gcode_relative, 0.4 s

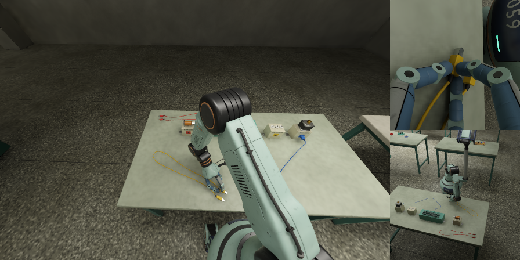R 232 82 18, -60 -48 -64, -79 48 39, 9, tips 0 -12 146, 9 5 145, -12 9 146. Base. Camera 45 211 735, 62 1 -78, 1 -100 0

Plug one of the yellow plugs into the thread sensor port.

G91 G1 X-0.4 Y0.1 Z22.4 A0.0 B0.0 C0.0 S0.0
M100 (thumb) 0.0 1.9 -1.1
M100 (index) -1.3 -0.2 -1.2
M100 (middle) 2.5 -1.3 -0.7
